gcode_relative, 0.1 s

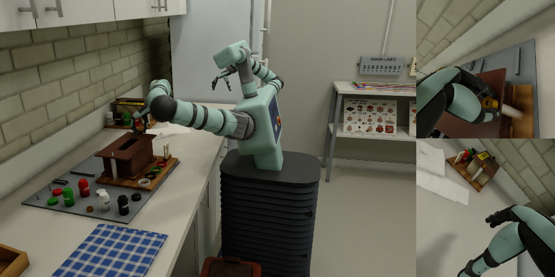R 327 -393 192, 0 0 -100, 100 0 0, 81, tips 13 -10 103, 18 89 104, 3 90 105. L 520 234 142, 0 0 -100, -72 -70 0, 16, tips 11 -24 105, 21 -52 106, 5 -53 106. Base. Camera -150 1392 640, 28 -88 -38, -95 -30 -1

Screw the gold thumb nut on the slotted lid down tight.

T2 G91 G1 X-0.6 Y-0.6 Z-0.4 A-0.5 B-0.1 C-11.9 S0.3
T2 M100 (thumb) 1.4 -6.6 -3.4
T2 M100 (index) -0.9 3.7 -1.2
T2 M100 (middle) -1.1 3.4 -1.0
